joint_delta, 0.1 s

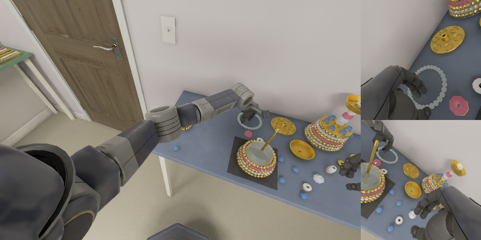R joints 96 103 -89 124 80 -52 36, 402 -329 215, 0 0 -100, 100 0 0, 19, tips 15 30 125, 24 64 125, 7 64 125, -10 40 66, -21 39 60. L joints -11 69 -61 29 50 -47 9, 680 -87 49, 0 0 -100, -87 50 0, 24, tips 15 -27 124, 23 -66 125, 6 -66 125, -10 -41 66, -21 -39 60. Torso joints 592. Base. Camera 106 26 630, 60 23 -76, 36 -93 0

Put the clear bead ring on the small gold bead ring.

R500500500500500500500499t500501500i500500500m500500500r500500500l500500500 L501499499504498499502501t500500500i500500500m500500500r500500500l500500500 B500500500
